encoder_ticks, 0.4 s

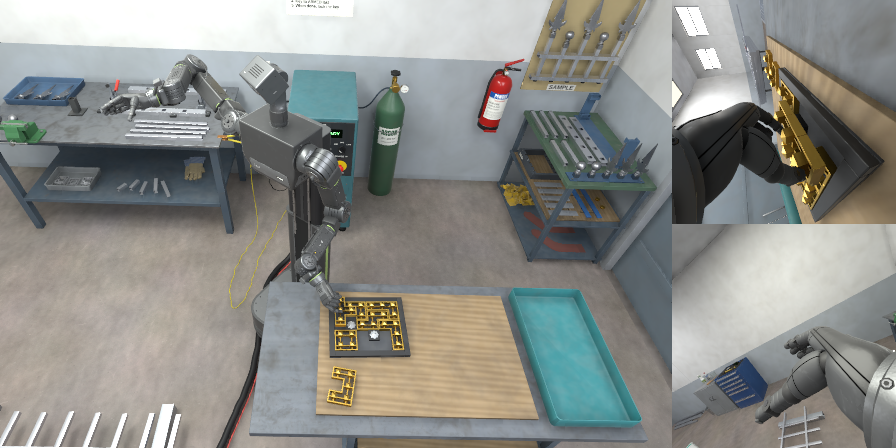R joints 36 113 -1 139 -130 68 -26, 440 -360 671, 94 24 -24, 28 -95 13, 81, tips 13 -10 103, 18 89 104, 3 90 105, -11 90 102, -24 88 86. L joints -25 0 13 113 -54 -74 18, 247 442 73, -48 62 -62, -79 -62 -1, 36, tips 12 -6 105, 13 -70 106, 5 -38 52, -8 -36 47, -18 -35 42. Torso joints 916. Base. Camera 1022 941 1446, -58 -40 -71, -60 80 4
2459,3331,2034,3627,570,2819,1752,81,13,-10,103,18,89,104,3,90,105,-11,90,102,-24,88,86,1764,2051,2195,3336,1431,1203,2252,36,12,-6,105,13,-70,106,5,-38,52,-8,-36,47,-18,-35,42,916,0,0,2048

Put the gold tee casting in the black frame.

2459,3331,2033,3627,570,2819,1752,81,13,-10,103,18,89,104,3,90,105,-11,90,102,-24,88,86,1768,2049,2194,3309,1421,1214,2275,20,13,-29,102,14,-49,102,5,-38,52,-9,-35,47,-18,-35,42,916,0,0,2048
